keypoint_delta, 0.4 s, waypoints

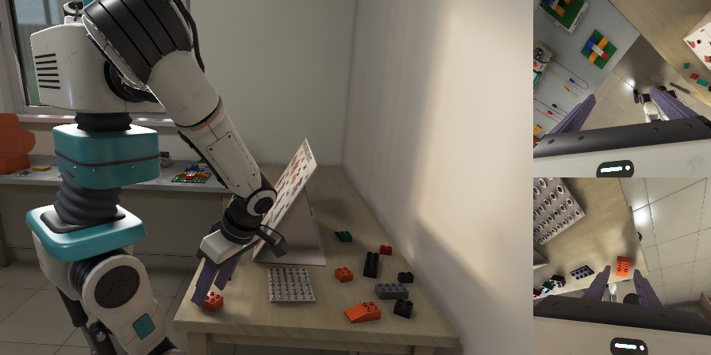R -106 411 590, -35 91 23, -55 0 -83, 54. L -368 49 1346, 0 100 0, 72 0 -70, 128. Base. Camera 445, 1 27 96, 100 -3 0

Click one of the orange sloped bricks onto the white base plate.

R500512501478501466522501533 L500500500 B500500500
